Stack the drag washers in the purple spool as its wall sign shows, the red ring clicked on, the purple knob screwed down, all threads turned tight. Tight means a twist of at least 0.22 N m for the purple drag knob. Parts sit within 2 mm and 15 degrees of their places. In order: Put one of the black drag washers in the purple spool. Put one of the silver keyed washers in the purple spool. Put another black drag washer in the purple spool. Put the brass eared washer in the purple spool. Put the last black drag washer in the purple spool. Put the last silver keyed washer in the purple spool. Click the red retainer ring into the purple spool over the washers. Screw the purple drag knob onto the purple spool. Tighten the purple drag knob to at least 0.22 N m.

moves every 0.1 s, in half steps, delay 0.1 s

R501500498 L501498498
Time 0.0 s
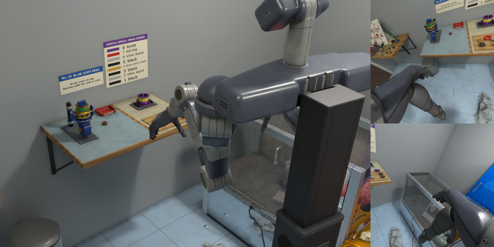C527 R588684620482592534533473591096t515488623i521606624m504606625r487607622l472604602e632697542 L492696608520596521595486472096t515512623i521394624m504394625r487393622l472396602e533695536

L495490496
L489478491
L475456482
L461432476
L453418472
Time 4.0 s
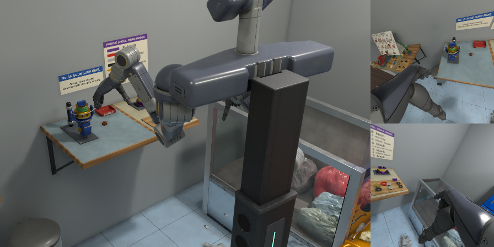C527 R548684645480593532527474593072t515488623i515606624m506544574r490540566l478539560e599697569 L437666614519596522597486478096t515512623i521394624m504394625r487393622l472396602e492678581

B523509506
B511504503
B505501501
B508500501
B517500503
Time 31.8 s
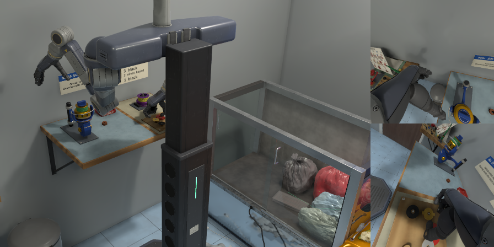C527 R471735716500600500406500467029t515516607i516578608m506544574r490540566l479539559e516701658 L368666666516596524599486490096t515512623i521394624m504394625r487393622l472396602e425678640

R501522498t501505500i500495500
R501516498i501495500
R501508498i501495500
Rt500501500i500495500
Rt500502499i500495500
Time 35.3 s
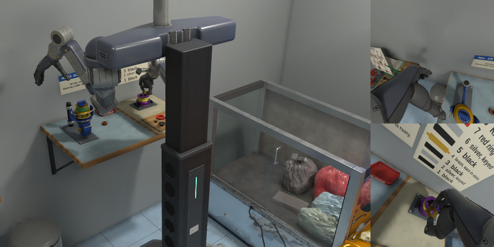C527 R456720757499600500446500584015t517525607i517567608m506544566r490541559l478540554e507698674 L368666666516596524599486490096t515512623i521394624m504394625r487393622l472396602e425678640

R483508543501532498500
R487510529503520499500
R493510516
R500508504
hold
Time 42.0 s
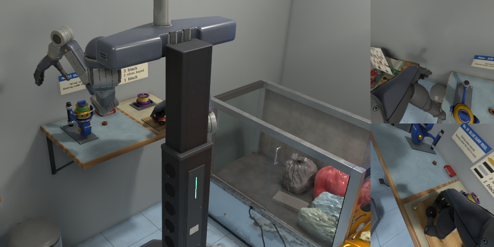C527 R479737707500600500404500529016t517524607i517567608m506544568r491540560l479540555e527695630 L368666666516596524599486490096t515512623i521394624m504394625r487393622l472396602e425678640

R484440536r499501499l500500499
R472442558
R465454574
R460466583
R461476588
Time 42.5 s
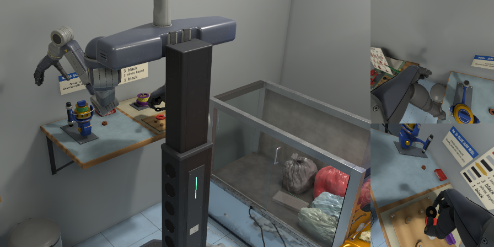C527 R473724720500600500404500529016t517524607i517567608m506544567r490541559l478540554e520700647 L368666666516596524599486490096t515512623i521394624m504394625r487393622l472396602e425678640

R460482589
R460488589
R458492589
R458496589e474476583
R462500584
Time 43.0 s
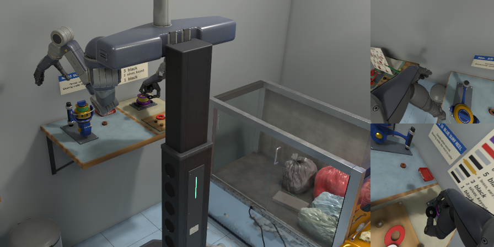C527 R462720745501600499404501529016t517524607i517567608m506544567r490541559l478540554e508698674 L368666666516596524599486490096t515512623i521394624m504394625r487393622l472396602e425678640

R465504578
R471508564
R479510547
R487510529
R494510513
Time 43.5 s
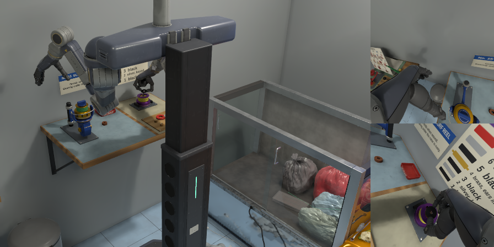C527 R452722765501600499404501529016t517524607i517567608m506544567r490541559l478540554e502690691 L368666666516596524599486490096t515512623i521394624m504394625r487393622l472396602e425678640

R498506504
hold
hold
hold
hold
R498504499488500501500
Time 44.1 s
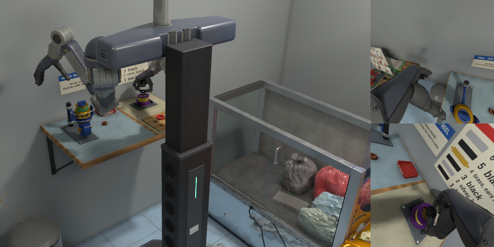C527 R451724768500600500404500529016t517524607i517567608m506544567r490541559l478540554e502689693 L368666666516596524599486490096t515512623i521394624m504394625r487393622l472396602e425678640

R499512502477500503500
R499516502478500501500
R499516497487500501500
R502512496
R501506498499500502500
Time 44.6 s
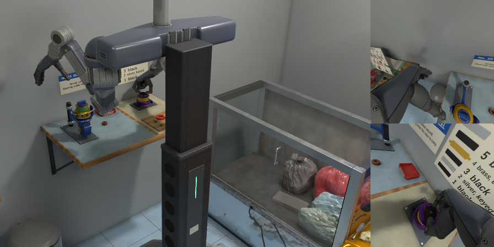C527 R451727768499599485404504529016t517524607i517567608m506544567r490541559l478540554e500685698 L368666666516596524599486490096t515512623i521394624m504394625r487393622l472396602e425678640

hold
R501500498500500500500
hold
hold
R499496497t501501499i500498499
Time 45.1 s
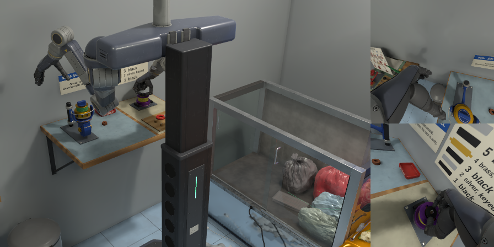C527 R451728768499599484404504529016t517524607i517567608m506544567r490541559l478540554e501685698 L368666666516596524599486490096t515512623i521394624m504394625r487393622l472396602e425678640

Rt500501500i500499500
Rt500499500i500501500
R502494496t499497500i500502500
R506484492t499496500i500504500
R514474482t499492501i499509500m500500502r500500502l500500502
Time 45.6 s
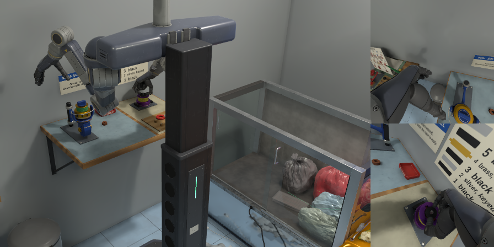C527 R451728768499599485404503529017t517523607i517568608m506544567r490541559l478540554e501685698 L368666666516596524599486490096t515512623i521394624m504394625r487393622l472396602e425678640

R534470458503500499500t499494500i499509499m500500505l500500503
R554472434505500498500i499506500m500500506l500500503
R567484420509500500500r500500502
R572496414509500500500m500500503r500500502l500500502
R570508413509500500500r500500502
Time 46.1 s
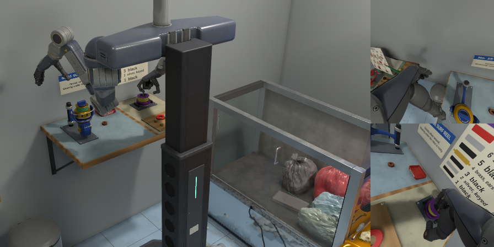C527 R462722755499599489404503529029t516516607i516578608m506543572r490541562l478540557e506694686 L368666666516596524599486490096t515512623i521394624m504394625r487393622l472396602e425678640

R569516415509500500500r500500502l501500501
R567526420509498500500r500500502
R561534427507498499500l501499501
R548538443505500498500r500499501
R533540460504500500500r500499501
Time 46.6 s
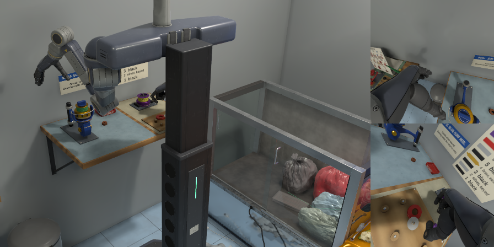C527 R481727733499600498404500529029t516516607i516578608m506543574r490541565l479540559e515700658 L368665666516596524599486490096t515512623i521394624m504394625r487393622l472396602e425678640

R516532479
R506522492
R503512497
hold
hold
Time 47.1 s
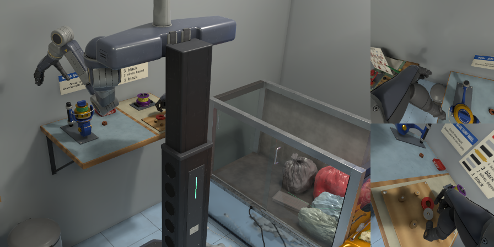C527 R485735728499600500404499529029t516516607i516578608m506543574r490540566l479539559e517700650 L368666666516596524599486490096t515512623i521394624m504394625r487393622l472396602e425678640

hold
hold
hold
R498510499501500498500t501505500i501496500
R499522497
R501522498i501495500
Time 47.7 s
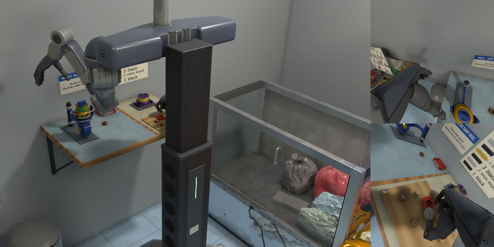C527 R485736728500600500404500529026t516518607i517576608m506543574r490540566l479539559e518700649 L368666666516596524599486490096t515512623i521394624m504394625r487393622l472396602e425678640

R501514498t500503500i500495500
R501506498i500495500
Rt500502500i500495500
Ri501495500
Rt501503500i501495500
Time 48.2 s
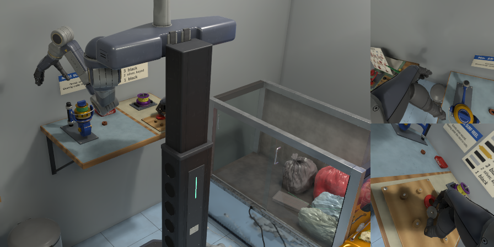C527 R485739728500600500404500529018t516523607i517568608m506543574r490540566l479539559e518700649 L368666666516596524599486490096t515512623i521394624m504394625r487393622l472396602e425678640

Rt500500499i500499499
Rt500502499i500498499m500500499r500500499l500500499
Ri500497498m500500497r500500497l500500497
R501498498t500503499
R501496498i500496499m500500497r500500497l501501497
R501492498m500500497r500500497
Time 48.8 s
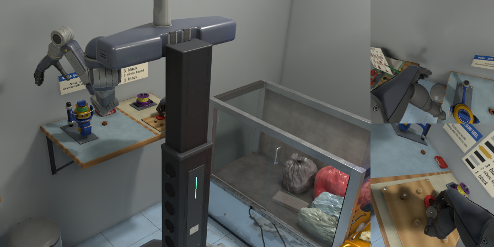C527 R485739728500600500404500529016t517524607i517567608m506543571r490540563l478539557e518700649 L368666666516596524599486490096t515512623i521394624m504394625r487393622l472396602e425678640

R498486499i501496499m500500497l500501498
R497476501500502500500m500500497r500501498
R489454510500508500500
R479438523500516500500
R464440541500524500500
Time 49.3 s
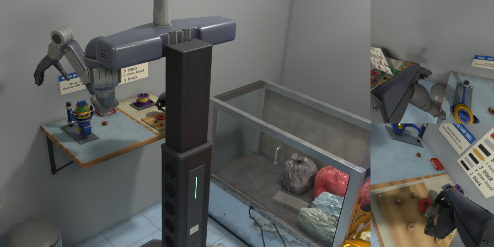C527 R483731730500600500406500533016t517524607i518567608m506543567r490541560l478540554e517700650 L368665666516596524599486490096t515512623i521394624m504394625r487393622l472396602e425678640

R450450557500530500500
R441462568500532500500
R439474571500534500500
R439484571502534501500
R438492571502532501500
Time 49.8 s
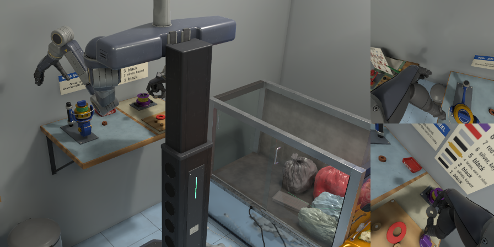C527 R468721747501600500420501559016t517524607i518567608m506543567r490541560l478540554e513700666 L368666666516596524599486490096t515512623i521394624m504394625r487393622l472396602e425678640

R441498568502530501500
R445502563502528501500
R455508552502522501500
R466510537502514501500
R481512522502508501500
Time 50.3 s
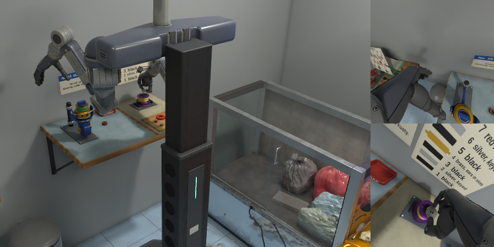C527 R453721765501600500437500577016t517524607i518567608m506543567r490541560l478540554e504696680 L368666666516596524599486490096t515512623i521394624m504394625r487393622l472396602e425678640

R491512509
hold
R501500498
hold
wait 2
R503504499495502506500
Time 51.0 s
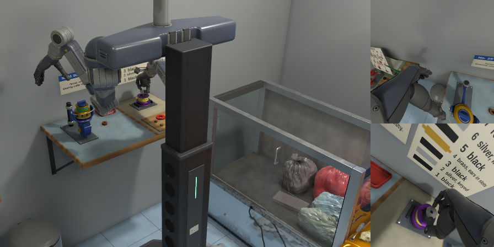C527 R451723767500600500439500579016t517524607i518567608m506543567r490541560l478540554e503695682 L368666666516596524599486490096t515512623i521394624m504394625r487393622l472396602e425678640

R504508502490504513500
R504510502489504515500
R503512499490504513500
R503514499494502508500
R501514498
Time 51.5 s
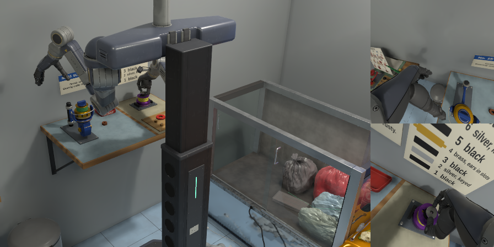C527 R452726767490599492441500581016t517524607i518567608m506543567r490541560l478540554e503694683 L368666666516596524599486490096t515512623i521394624m504394625r487393622l472396602e425678640

R501512498500500500500
R501506498
R501502498
hold
hold
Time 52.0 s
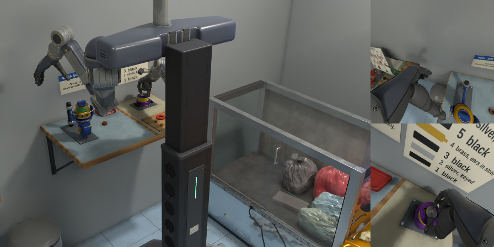C527 R451729768489599492441500581016t517524607i518567608m506543567r490541560l478540554e503695682 L368666666516596524599486490096t515512623i521394624m504394625r487393622l472396602e425678640

hold
R501496498t500501500i500498499
R501494498t501500500i500499500
Rt500498500i500502500
R502496496t499497500i500503500
R503486493t499495500i500507500m500500501r500500501l500500501
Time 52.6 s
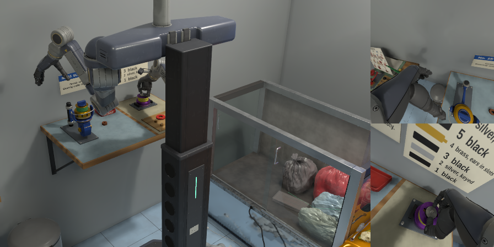C527 R452728768489599492441500581016t517524607i518567608m506543567r490541560l478540554e503695682 L368666666516596524599486490096t515512623i521394624m504394625r487393622l472396602e425678640

R509476484t498491502i498511501m500500504r500500502l500500502
R525470459501500498500t499493501m500500505r500500503l500500502
R543472434502500495500m500500505r500500503
R552482418505498494500l500500502
R555496413505498494500m500500502r500500502
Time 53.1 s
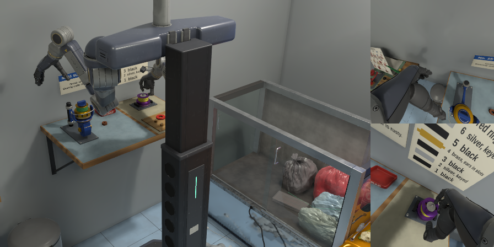C527 R457723759491599493441500581032t516514608i516579609m506543572r490541563l478540556e507697676 L368666666516596524599486490096t515512623i521394624m504394625r487393622l472396602e425678640

R554510410503498493500r500500502
R553518412503498493500l501500501
R549528419505498494500r500499501
R545538430505500494500r500499501
R533542447502500495500l500499501
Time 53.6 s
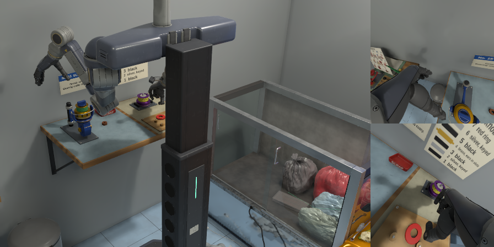C527 R472726736497600498440500580032t516514608i516579609m506543574r490541565l478540558e519700650 L368666666516596524599486490096t515512623i521394624m504394625r487393622l472396602e425678640

R521540463502498496500
R511532481
R505522494
R501512498
R501502498
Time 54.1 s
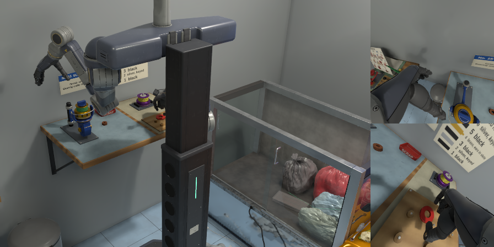C527 R477735728500600500440500580032t516514608i516579609m506543574r490540566l478539559e525698639 L368666666516596524599486490096t515512623i521394624m504394625r487393622l472396602e425678640

hold
hold
hold
hold
R501508498
R501516498
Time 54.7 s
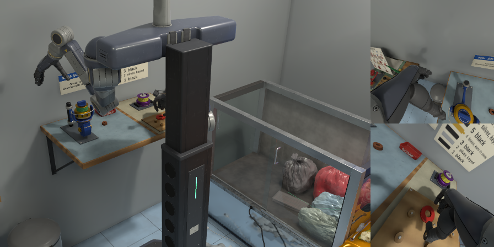C527 R477736728500600500440500580032t516514608i516579609m506543574r490540566l478539559e525698639 L368666666516596524599486490096t515512623i521394624m504394625r487393622l472396602e425678640

R501522498
R501522498503502499500
R501516498
R501508498
R501504498
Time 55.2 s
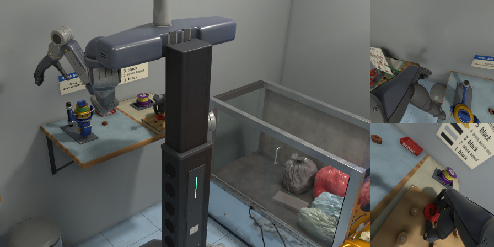C527 R477741728500600501440500580032t516514608i516579609m506543574r490540566l478539559e526698637 L368666666516596524599486490096t515512623i521394624m504394625r487393622l472396602e425678640

R501502498
hold
hold
Rt501505499i501495499
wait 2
Rt500499500i500498499
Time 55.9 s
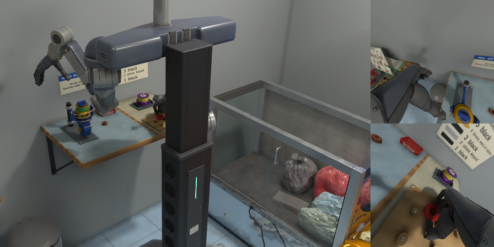C527 R477742728500600501440499580027t516517607i516576608m506543574r490540566l478539559e526698637 L368666666516596524599486490096t515512623i521394624m504394625r487393622l472396602e425678640

Rt500503500i501495499m500500499r500500498l501500499
Rt500506499i501492497m500500497r500500497l501500497
Rt500507499r500500497
Rt501509498i501491498m500500497r500500497l501500497
Rm500500497r500500497
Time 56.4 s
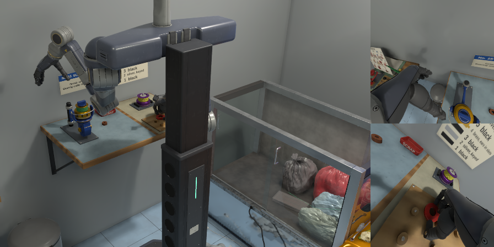C527 R477742728500600501440500580026t516517607i516574607m506543571r490540563l479539556e526698637 L368666666516596524599486490096t515512623i521394624m504394625r487393622l472396602e425678640

Rm500500497r500500497l500500498
Rm500500497r500500497l500500498
hold
R501494498m500500497r500501498l500501498
R501484498
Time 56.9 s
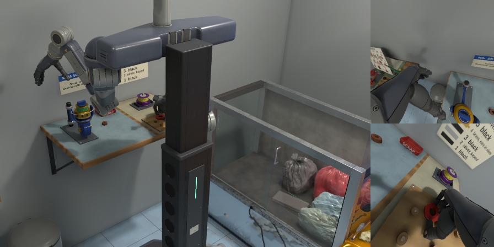C527 R477742728500600501440500580026t517518607i516574608m506543567r491540559l479540553e526698637 L368666666516596524599486490096t515512623i521394624m504394625r487393622l472396602e425678640

R498466504
R492444512t500508498m500501498r499501498l500501499
R481432527
R470432543
R462444560m500501499r500502499l500501499
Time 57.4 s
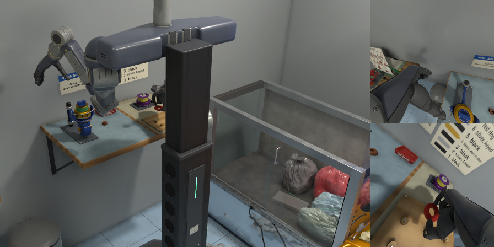C527 R474729732500600501440499580026t517518607i516574608m506544563r490541556l478541551e523699643 L368665666516596524599486490096t515512623i521394624m504394625r487393622l472396602e425678640

R455460570
R451472575
R450482578
R451490575
R454496569
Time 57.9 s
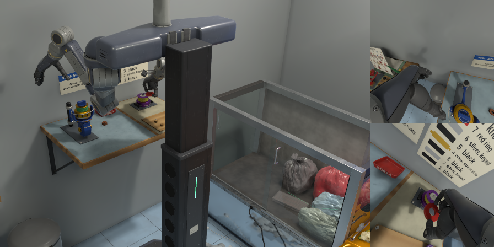C527 R461720753500600500440500580027t516518607i516574608m506545563r490543556l478542551e511699667 L368666666516596524599486490096t515512623i521394624m504394625r487393622l472396602e425678640

R460504559
R470508548
R479510532
R489512515
R496508505
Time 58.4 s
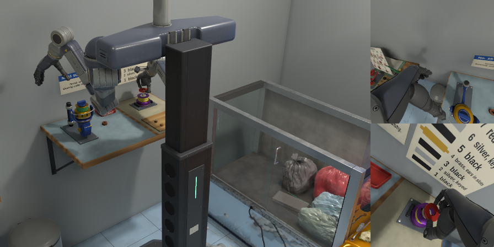C527 R452722767501600500440500580027t516518607i516574608m506545563r490543556l478542551e503695681 L368666666516596524599486490096t515512623i521394624m504394625r487393622l472396602e425678640

R500502500
hold
hold
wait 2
R501508498
R501516498
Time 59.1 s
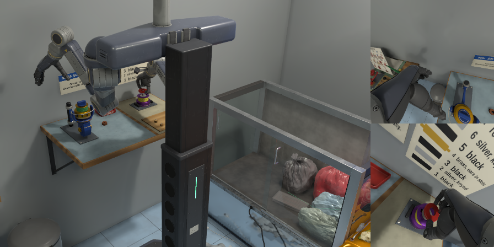C527 R452723767500600501440500580027t516518607i516574608m506545563r490543556l478542551e503695681 L368666666516596524599486490096t515512623i521394624m504394625r487393622l472396602e425678640

R502518496
R502518496
R501514498
R501508498
hold
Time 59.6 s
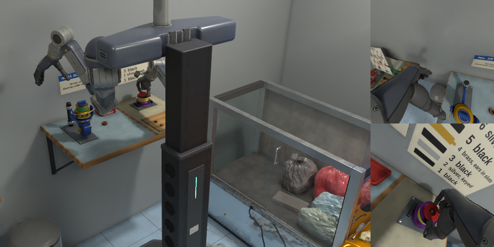C527 R452728767500600501440500580026t516518607i516574608m506545563r490543556l478542551e503695680 L368666666516596524599486490096t515512623i521394624m504394625r487393622l472396602e425678640

R501500498
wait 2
R501498498t500504499i501495499
Rt500499500i500499500
Rt499498500i500501500
R501496498t499497501i499503500
R501492498t499496503i499504500
R501486498t500497502
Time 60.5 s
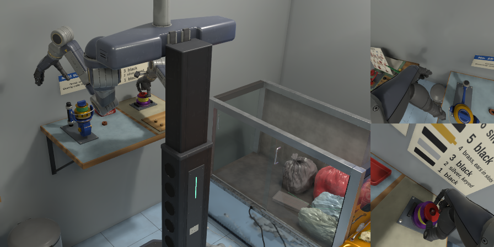C527 R452728767500600501440500580031t516515608i516577608m506545563r490543556l478542551e503695680 L368666666516596524599486490096t515512623i521394624m504394625r487393622l472396602e425678640

R501486498499500502500t500499500i499502501m500499504r500499502l500499501
R501488498t500501499i500501501m500499506r500498506l501497503
R501492498m500500506r500499505l501498506
Rm500500506r500499503l500499503
Rm500499505r500500502l500500502
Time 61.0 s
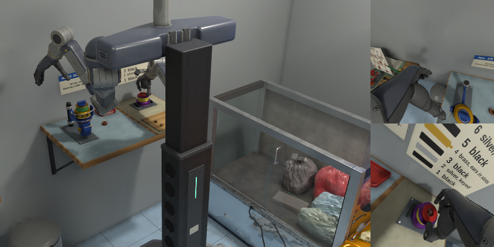C527 R452726767500600500440499580033t516514608i516580609m506544569r490541561l479540555e503695681 L368666666516596524599486490096t515512623i521394624m504394625r487393622l472396602e425678640

Rm500499504r500500502l500500502
Rt501504498i501495498r500499505l501499504
Rt502512498i502488499r500499504
Ri501489499
Rt500506500i500498500
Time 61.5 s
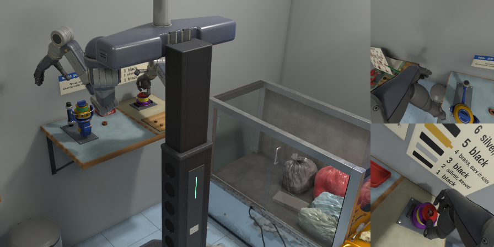C527 R452726767500600500440499580021t517522607i517572608m506543574r490540566l479539559e503695681 L368666666516596524599486490096t515512623i521394624m504394625r487393622l472396602e425678640

Rt500500499i500499499m500500499r500500499l500501499
Rt499496500i500496500m500500501r500501500l500501500
Rt500501500m500500501
Rt500503500l500500501
Rt501504500i500499500
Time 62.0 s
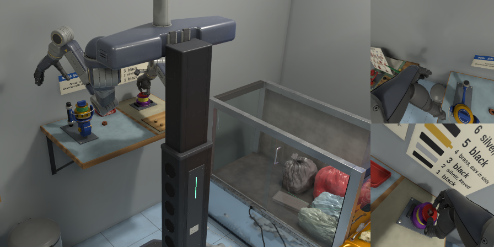C527 R452726767500600500440500580015t517524607i517566608m506543574r490541566l479540559e503695681 L368666666516596524599486490096t515512623i521394624m504394625r487393622l472396602e425678640

R501500498t500500499i500498499r500499500
R501506498t500503499i501496498m500500498r500500498l500500499
R501510498t500500499i500499500m500501500r500499500l501500500
R501512498t500503499i500498499m500500499r500500499l501500499
R502514496t500501501i499503501m500500501r500500501l500500501
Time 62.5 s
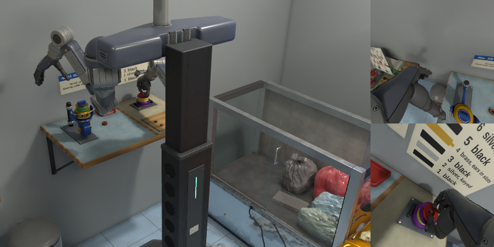C527 R452727768499600501440499580011t517527605i518563606m506544574r490540566l479539559e503695681 L368665666516596524599486490096t515512623i521394624m504394625r487393622l472396602e425678640

R502518496i499504502
R502524496t501500502
R501530498t501499502
R501534498t501498503i499504503
R501538498
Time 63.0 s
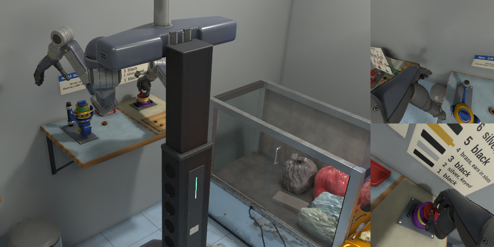C527 R452728767499600502440498580009t517530605i518564606m506543574r490540566l478539560e503695680 L368665665516596524599486490096t515512623i521394624m504394625r487393622l472396602e425678640

R501540498i499505504
Rt502497504
hold
Ri499506504
R501538498t502497505
R501526498t502496505i498507505
R501512498
R500490500t502496505i498507505
